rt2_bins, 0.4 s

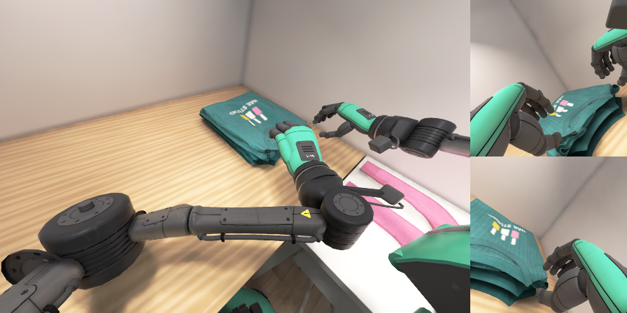R 486 -447 110, 55 8 -83, 82 10 56, 31, tips 15 24 124, 21 69 125, 4 70 125, -12 70 122, -28 72 109. L 421 -274 125, 66 -23 -71, -70 13 -70, 33, tips 15 -23 125, 21 -70 125, 4 -71 125, -13 -71 121, -27 -72 110. Base. Head -20 32. Camera 197 -31 379, 63 -29 -72, -33 -94 9

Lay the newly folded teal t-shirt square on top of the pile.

0 128 128 141 125 146 123 173 128 128 128 128 128 128 128 128 128 128 128 128 128 128 128 128 128 128 128 128 128 168 128 128 128 128 128 128 128 128 128 128 128 128 128 128 128 128 128 128 128 128
